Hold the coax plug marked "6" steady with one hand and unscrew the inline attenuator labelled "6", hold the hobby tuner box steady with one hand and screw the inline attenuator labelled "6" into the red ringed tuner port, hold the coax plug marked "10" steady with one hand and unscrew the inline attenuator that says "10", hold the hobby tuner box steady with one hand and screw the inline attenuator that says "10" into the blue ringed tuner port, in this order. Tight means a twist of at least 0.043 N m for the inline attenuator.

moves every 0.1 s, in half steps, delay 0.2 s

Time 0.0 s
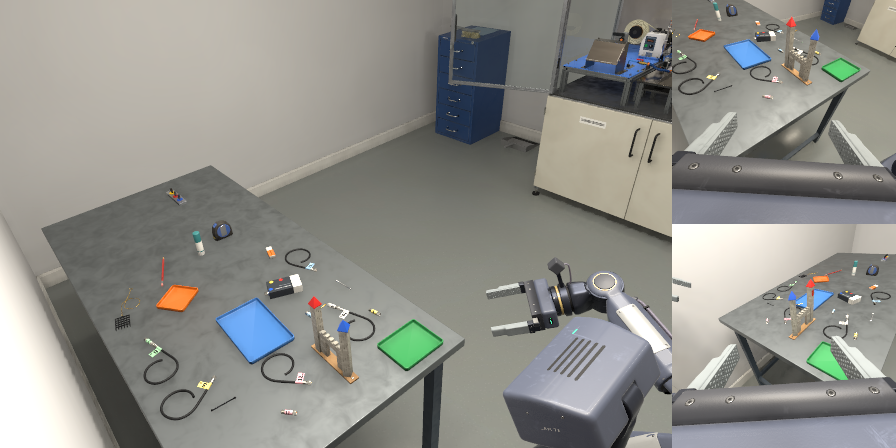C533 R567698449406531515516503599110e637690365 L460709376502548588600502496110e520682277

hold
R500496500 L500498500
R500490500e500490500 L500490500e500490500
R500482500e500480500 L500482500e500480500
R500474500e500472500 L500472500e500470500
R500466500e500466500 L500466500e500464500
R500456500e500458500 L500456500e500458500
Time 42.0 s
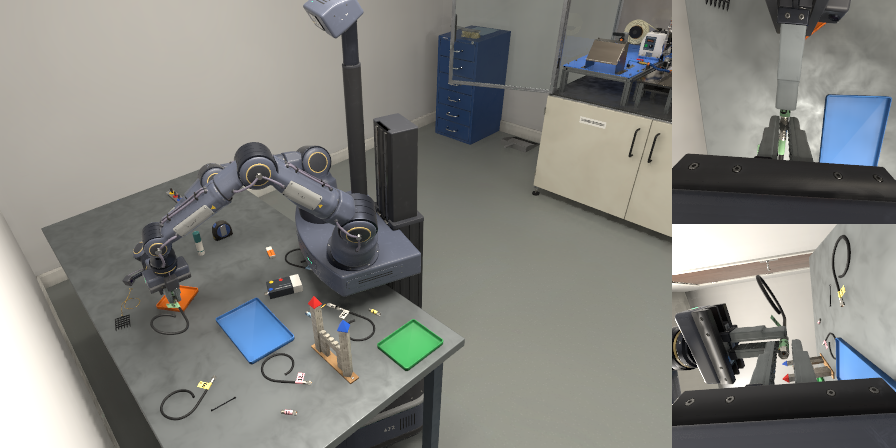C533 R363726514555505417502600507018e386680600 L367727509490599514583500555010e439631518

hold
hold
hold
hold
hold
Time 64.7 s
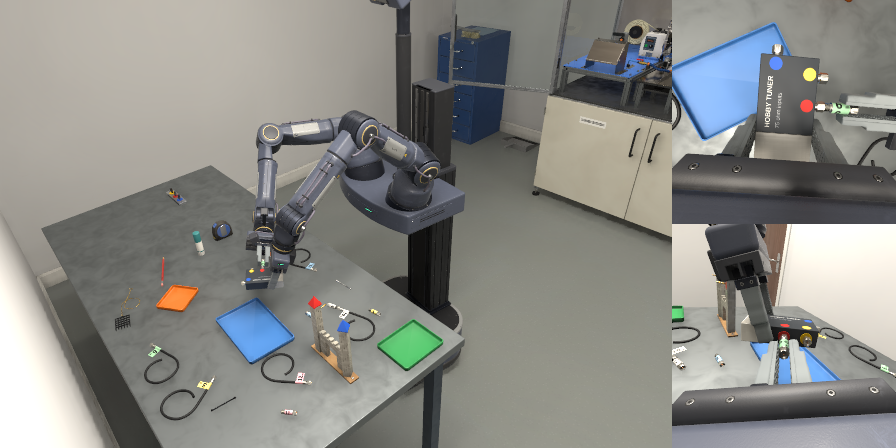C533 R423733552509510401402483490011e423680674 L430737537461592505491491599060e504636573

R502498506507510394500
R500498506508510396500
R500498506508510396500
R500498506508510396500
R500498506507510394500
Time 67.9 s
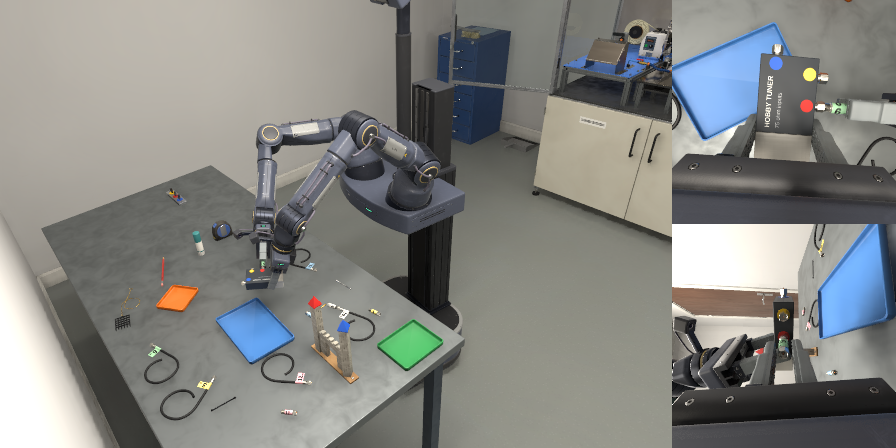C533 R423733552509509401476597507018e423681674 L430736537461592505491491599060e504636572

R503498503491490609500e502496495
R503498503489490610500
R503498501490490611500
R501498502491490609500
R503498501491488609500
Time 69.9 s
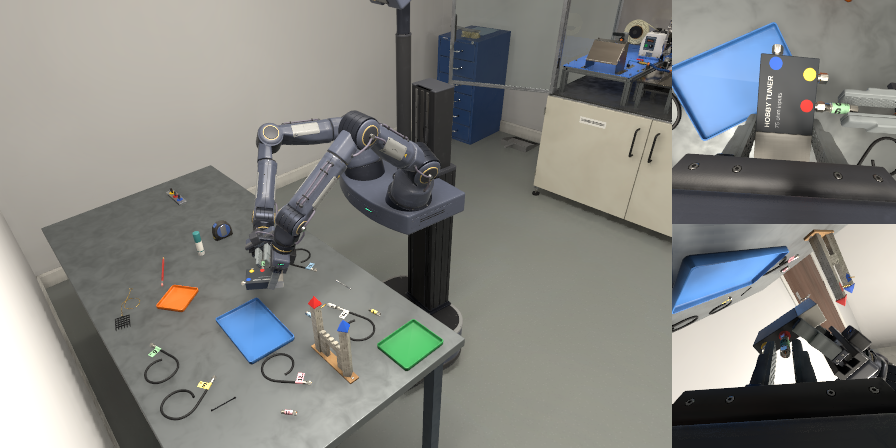C533 R423733553509509401594466506018e423680674 L430736537461592505491491599060e504636572

hold
R501498504500500500481
hold
hold
R503498501
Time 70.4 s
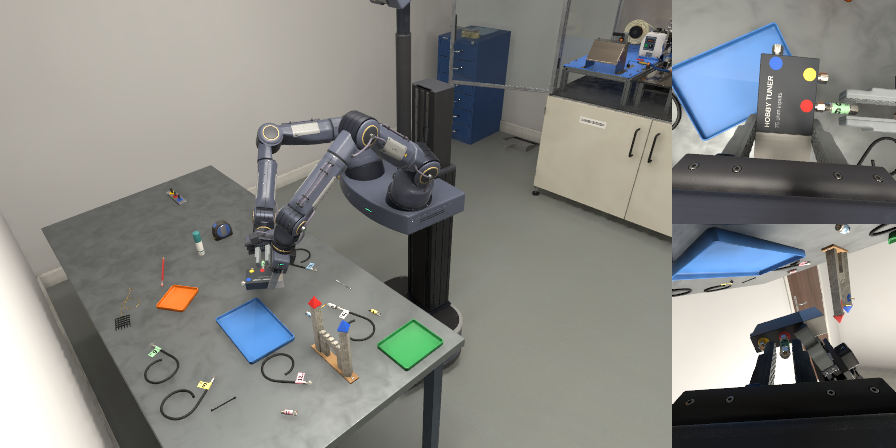C533 R423732553509509401598484508018e423680674 L430736537461592505491491599060e504636572

hold
hold
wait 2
R501498502504504456500
R501498502508508413500
R501498502509510397500
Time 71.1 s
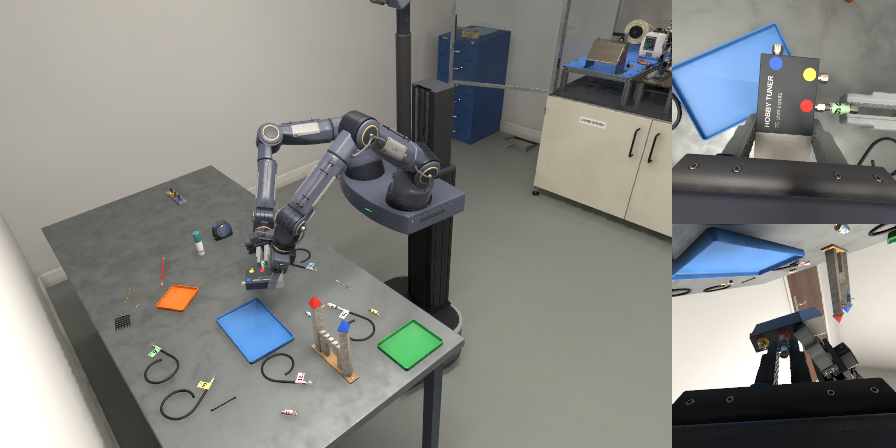C533 R423732553510509401598484508011e423680674 L430736537461592505491491599060e504636572

R501498502509510397500
R501498502509510397500
R501498502510512395500
R501500502510512395500
R501500502508510396500
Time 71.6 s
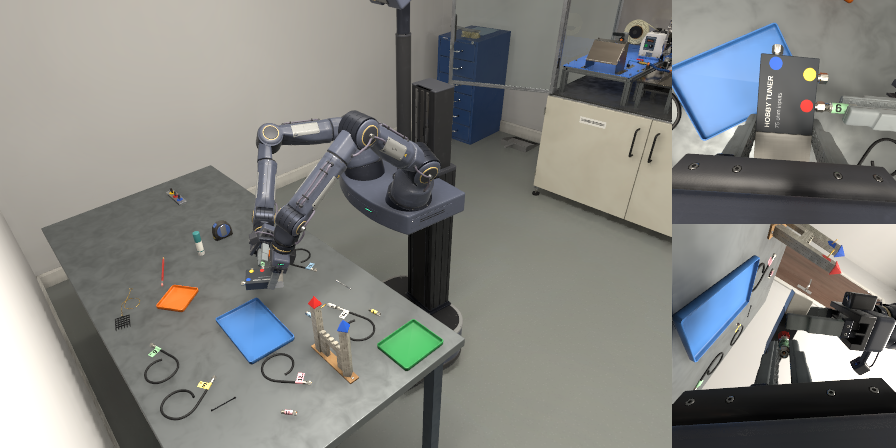C533 R423732553510509401549413497011e423681674 L430736537461592505490490599060e504636573

R500500500508510396500
R501498502510510395500
R501498502510510395500
R501500502509510393500
R501500502509510397500
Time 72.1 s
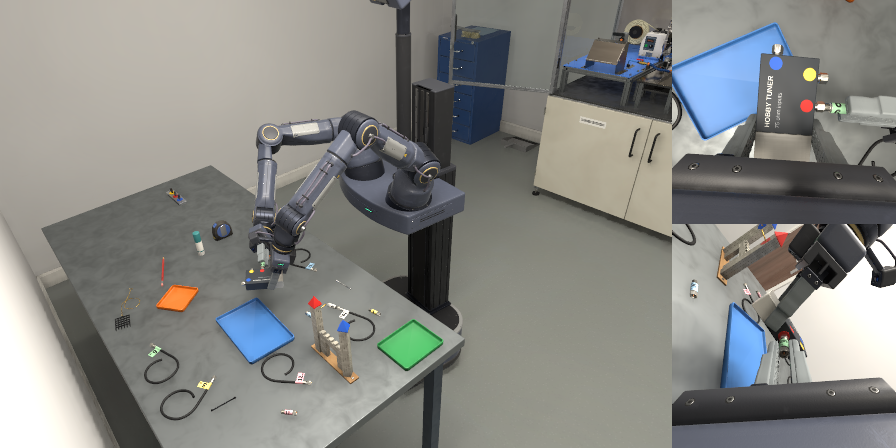C533 R423732552510510401455412487011e423681674 L430737537461592505490491599060e504636573

R501500502509510397500
R501500502510510395500
R501500502508510396500
R503498501509510393500
R503498501510510395500
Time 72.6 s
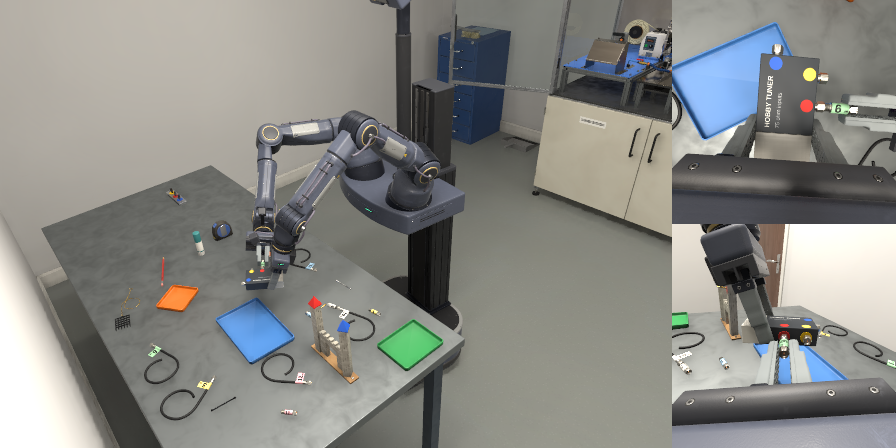C533 R423732552510510401401490489011e423681674 L430737537461592505490491599060e504636573

R503498501508510396500
R503500501509510397500
R501500502509510393500
R501498502510510395500
R503498501509510397500
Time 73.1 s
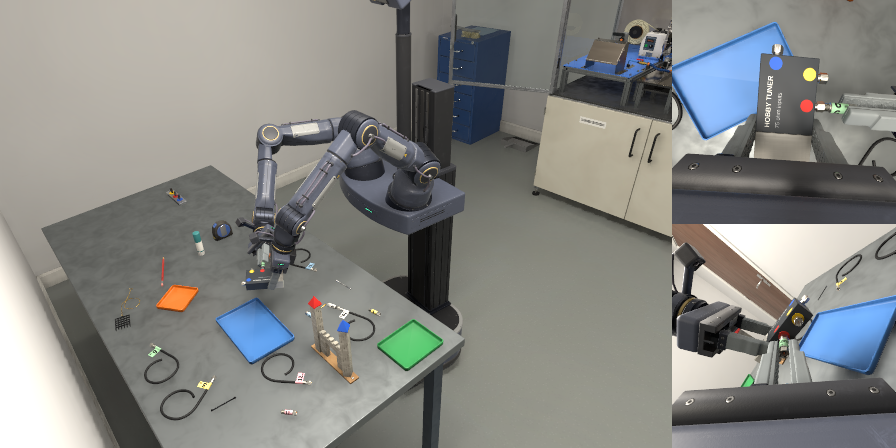C533 R423732552510509401436577501011e423681674 L430737537461592505491491599060e504636573

R503498501509510397500
R503498501508510396500
R503498501509510393500
R503498501508510396500
R503498501509508404500
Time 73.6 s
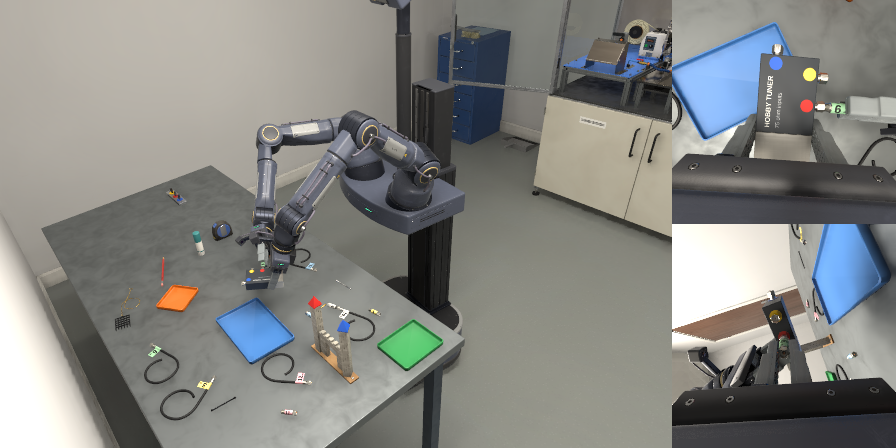C533 R423732552509509401529595512011e423681674 L430736537461592505491491599060e504636573

R501498502504506439500
R501498502501502478500
hold
R503498501500500500500
hold
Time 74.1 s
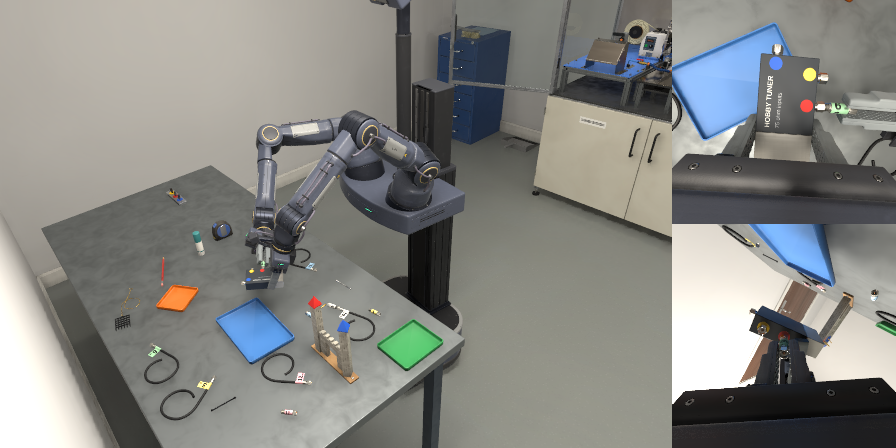C533 R423733552509509401582556513011e423682674 L430736537461592505491491599060e504636573

R503498501500500500510
R501498502500500500507
hold
hold
hold
R503498501
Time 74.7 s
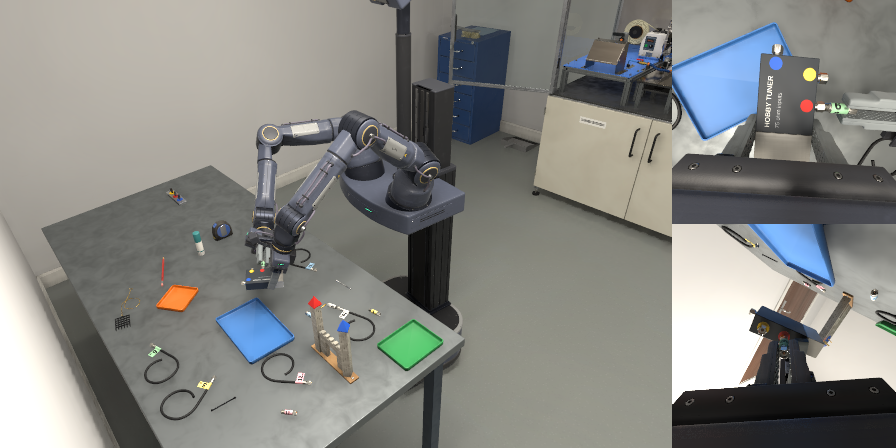C533 R423733552509509401582555513014e423681674 L430736537461592505491491599060e504636573

R503498501499498509500
R503498501497496546500e503496490
R503498501492492586500
R503498503491490607500
R501498504491490609500
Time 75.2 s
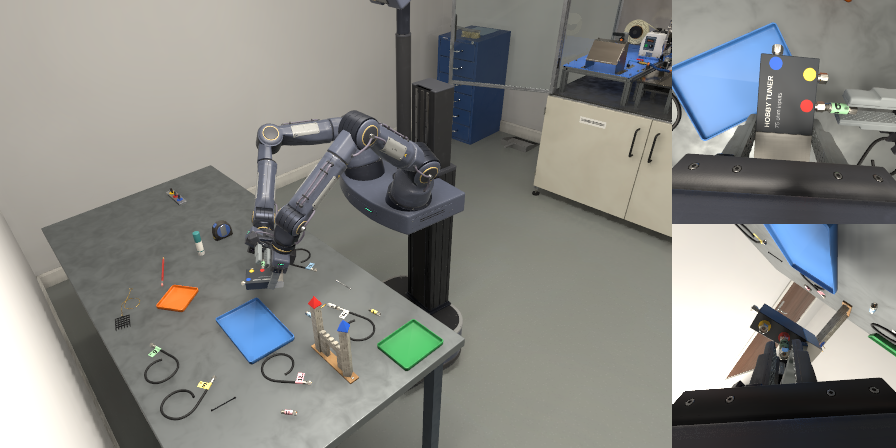C533 R423733552509509401567573513018e423681674 L430736537461592505491491599060e504636572

R501496502489490610500
R503498501490490611500
R503498501489490610500
R503498501491490609500
R501498502492490611500
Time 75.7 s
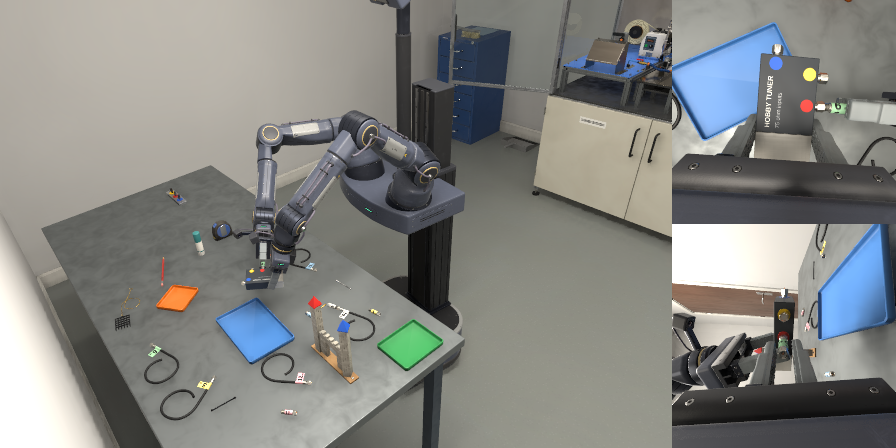C533 R423733552509509401472596506018e423681674 L430736537461592505491491599060e504636572

R503498503490488611500
R503498503489488610500
R501498502491490607500
R501498502489490610500e502498495
R501498502489490610500
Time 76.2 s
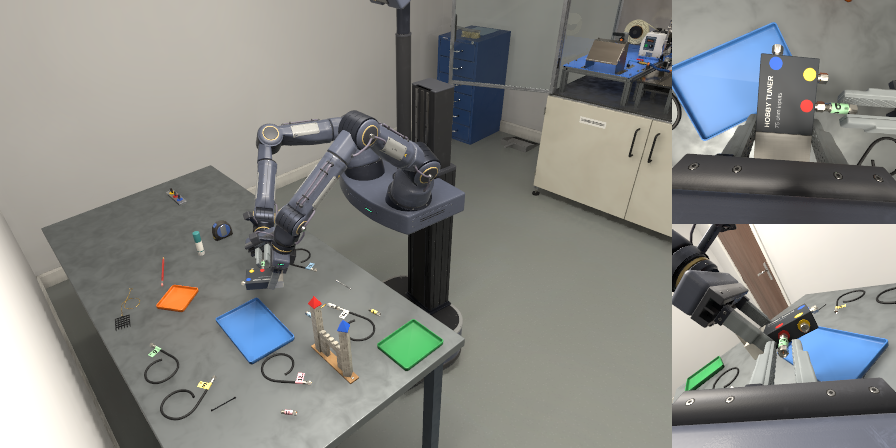C533 R423732552510509401404526493018e423681674 L430736537461592505491491599060e504636572

R503498501491490609500
R503498501490490611500
R503498501489490610500
R501498502491490609500
R501498504492490611500
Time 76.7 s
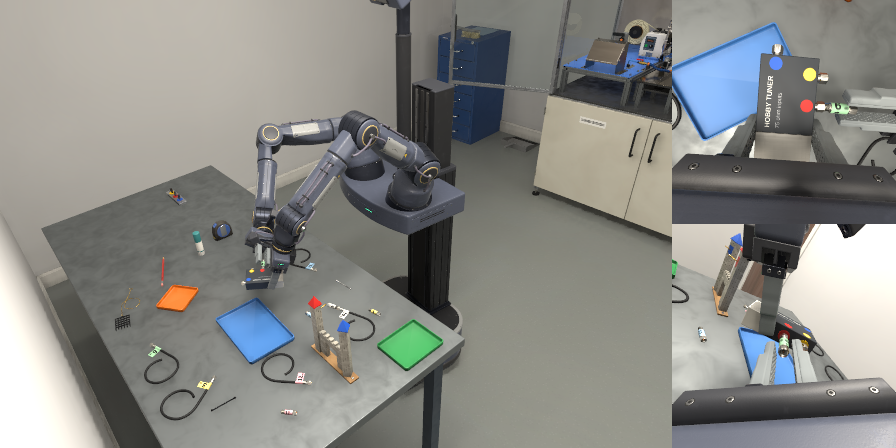C533 R423733552510509401429431487018e423681674 L430736537461592505491491599060e504636572

R503498503490488611500
R503498501489488610500
R503498501491490609500e503496490
R503498501491490609500
R503498501490490611500
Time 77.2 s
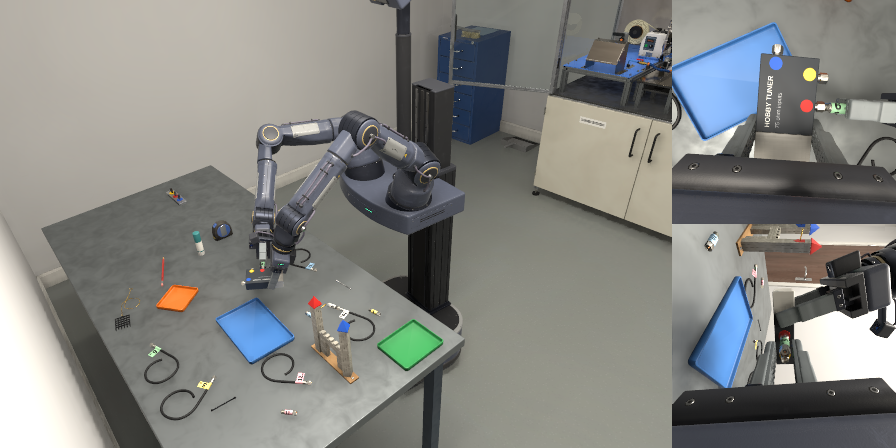C533 R423733552510509401523403493018e423681674 L430736537461592505491491599060e504636572

R501498504490490611500
R501498504491490603500
R501498502495494565500
R503498501498498524500
R503498501
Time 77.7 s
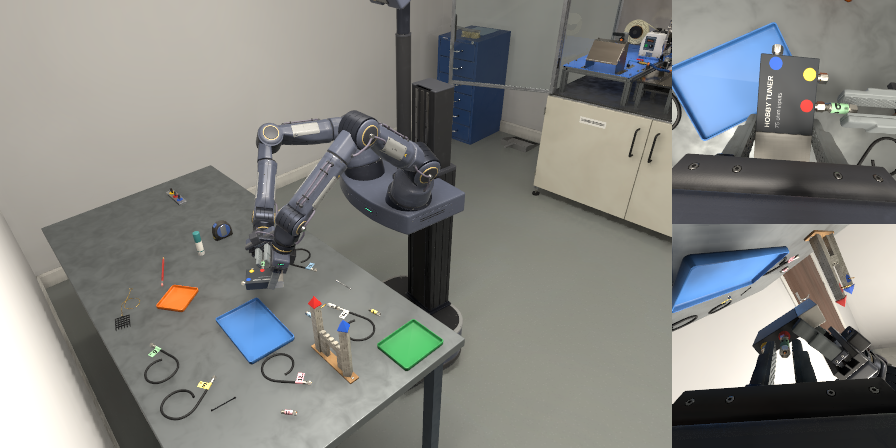C533 R423732552510509401593463506018e423680674 L430736537461592505491491599060e504636572

R501498502500500500495
hold
hold
hold
hold
R501498504500500500496
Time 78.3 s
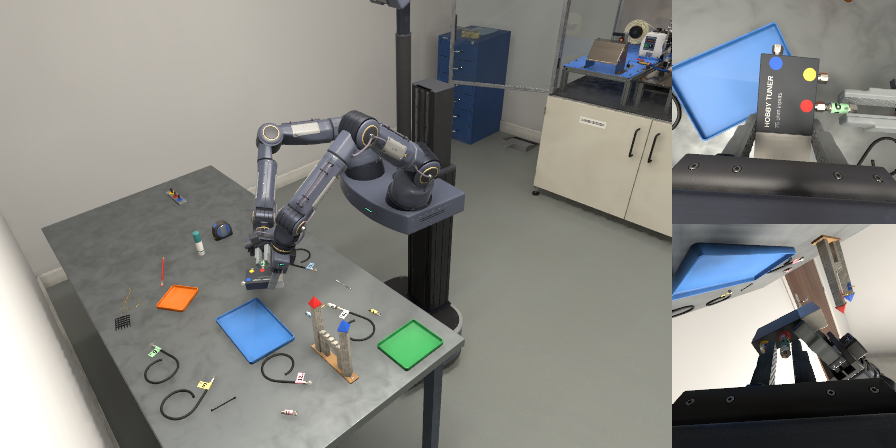C533 R423732552510510401594468506014e423680673 L430736537461592505491491599060e504636572

hold
R501498502500500500497
hold
R501498502500500500497
R501500502500500500497
R501498502500502500497
R501498504500502500497
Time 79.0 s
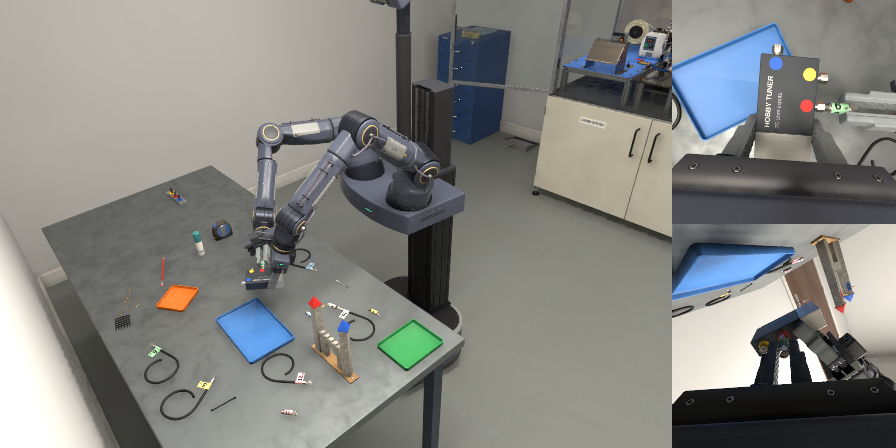C533 R423732552510510401594468506012e423680673 L430736537461592505491491599060e504636572

R501498504500500500497
R501498502500500500497
R501498502500500500497
R501498502500500494497
R501498502503504459497
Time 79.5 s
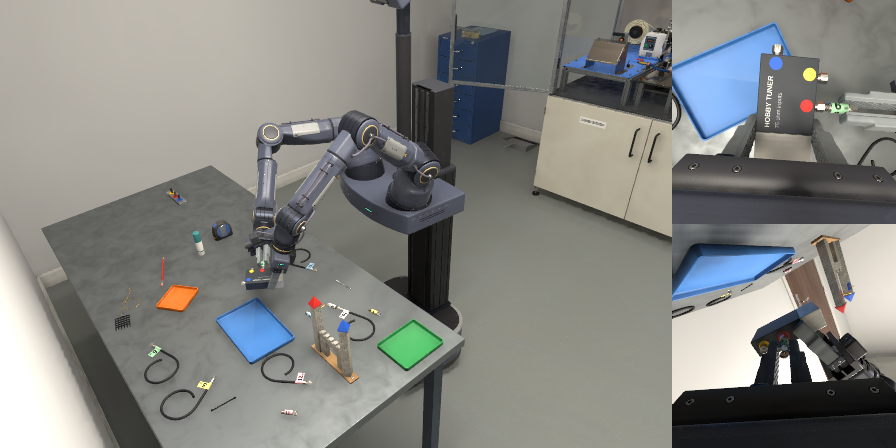C533 R423732552510510401594467506012e423680674 L430736537461592505491491599060e504636573

R501498502506508420497
R501498504508510402497
R501498502509510397497
R501498502507510400497
R501500502508510402497
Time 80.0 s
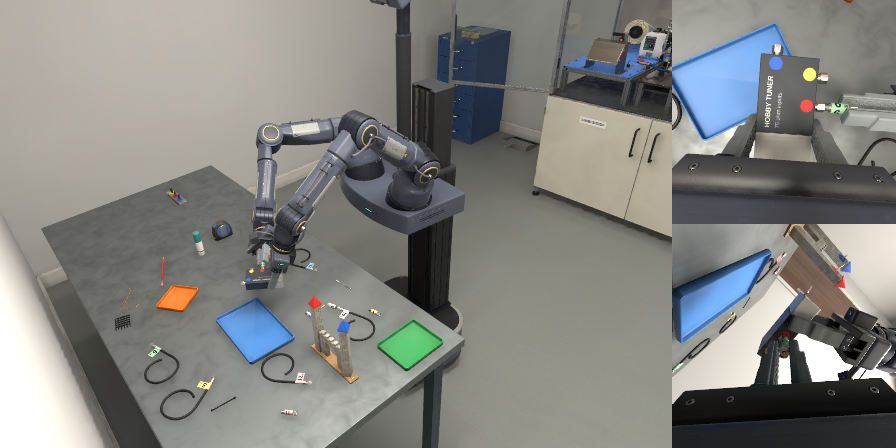C533 R423732552510509401568426500012e423680674 L430736537461592505491491599060e504636573

R501500502506508426500
R501498502504506452500
R501498502505504465500
R501498504503504467500
R501500502503504467500
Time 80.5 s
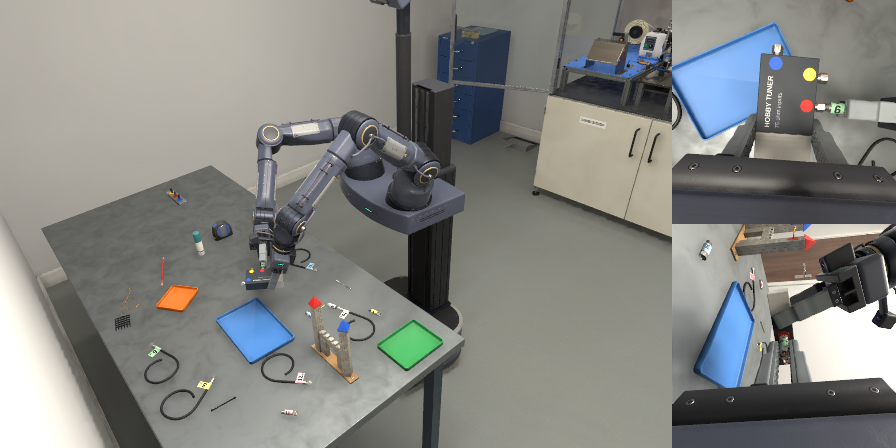C533 R423733552509509401499400490012e423681674 L430737537461592505491491599060e504636573

R501500502504504463497
R501500502504506439500
R501498502506510413497
R501498502507510400497
R501498504510510401500
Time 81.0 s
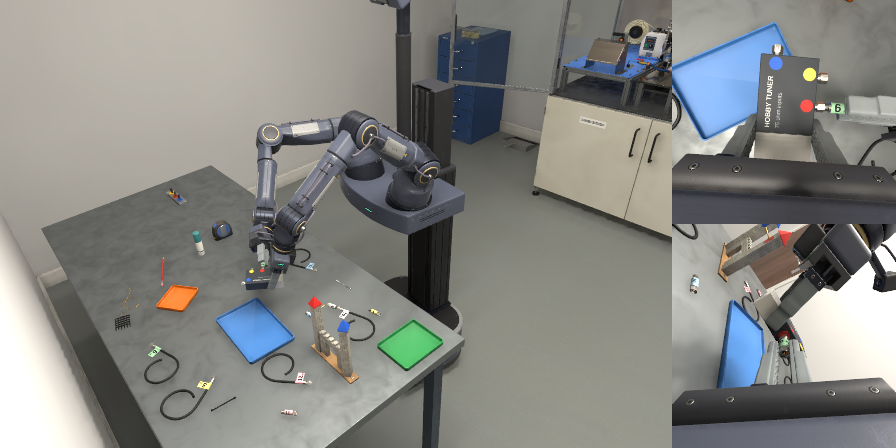C533 R423733552509510401461409487012e423681674 L430737537461592505491491599060e504636573

R501498502509510399497
R501498502509510397500
R501500502509510397497
R501500504509512397497
R501500504507512400497
